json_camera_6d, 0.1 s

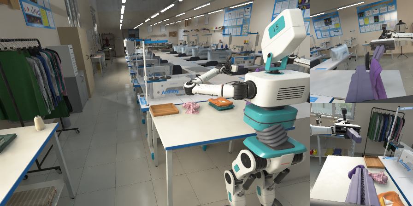R 894 -286 1431, -95 30 11, -1 -37 93, 4. L 724 -301 1397, 88 -15 45, 48 31 -82, 0. Base. Camera 743, -5 -93 -37
{"right": {"position": [0.894, -0.286, 1.431], "rotation": [-0.323, -0.876, -0.358, -0.010, -0.375, 0.927], "gripper": 0.004}, "left": {"position": [0.724, -0.301, 1.397], "rotation": [0.011, -0.938, -0.345, 0.475, 0.309, -0.824], "gripper": 0.000}, "base": [0.000, 0.000, 0.000]}

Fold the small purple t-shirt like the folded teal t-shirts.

{"right": {"position": [0.894, -0.286, 1.431], "rotation": [-0.324, -0.876, -0.359, -0.010, -0.376, 0.927], "gripper": 0.006}, "left": {"position": [0.724, -0.301, 1.397], "rotation": [0.011, -0.938, -0.345, 0.475, 0.309, -0.824], "gripper": 0.001}, "base": [0.000, 0.000, 0.000]}
